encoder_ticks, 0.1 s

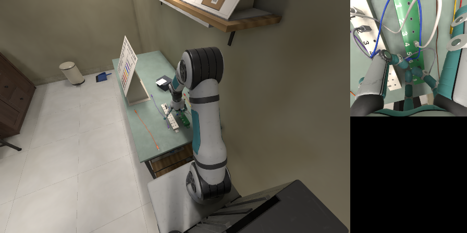R joints 12 30 110 -11 36 153, 563 -134 58, 6 -12 -99, -92 -39 0, 13, tips 0 -15 133, 113 -36 129, 8 12 133, -8 12 133, -110 -36 132. Torso joints 640. Base. Head -25 51. Camera 11 154 780, 57 -27 -78, -42 -91 0
2185,2388,3302,1926,2453,3792,13,0,-15,133,113,-36,129,8,12,133,-8,12,133,-110,-36,132,640,0,0,2048,1762,2630

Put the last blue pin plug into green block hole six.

2185,2404,3301,1922,2439,3796,18,0,-18,133,112,-37,130,10,15,133,-10,15,133,-113,-37,129,640,0,0,2048,1762,2630
